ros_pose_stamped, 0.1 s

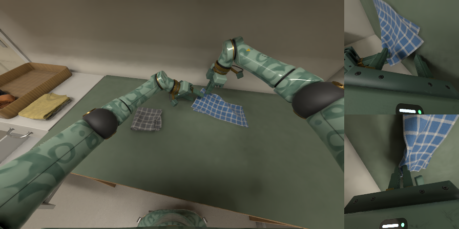R 671 -184 874, 9 19 -98, -100 4 -8, 8. L 651 -125 849, 10 -85 -52, 44 50 -74, 68. Base. Head 0 50. Camera 195 0 1252, 64 0 -77, 0 -100 0
right_pose: {position: {x: 0.6707, y: -0.1844, z: 0.8739}, orientation: {x: -0.692, y: 0.714, z: 0.040, w: 0.099}}
right_gripper: {position: 0.0081}
left_pose: {position: {x: 0.6507, y: -0.1253, z: 0.8486}, orientation: {x: 0.174, y: 0.854, z: -0.467, w: 0.152}}
left_gripper: {position: 0.0679}
base: {forward: 0.0000, left: 0.0000, turn_left: 0.000}
head: {pan: 0.000, tilt: 0.874}

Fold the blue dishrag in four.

right_pose: {position: {x: 0.6735, y: -0.1849, z: 0.8727}, orientation: {x: -0.694, y: 0.711, z: 0.038, w: 0.101}}
right_gripper: {position: 0.0040}
left_pose: {position: {x: 0.6514, y: -0.1303, z: 0.8488}, orientation: {x: 0.172, y: 0.854, z: -0.468, w: 0.148}}
base: {forward: 0.0002, left: -0.0001, turn_left: 0.000}
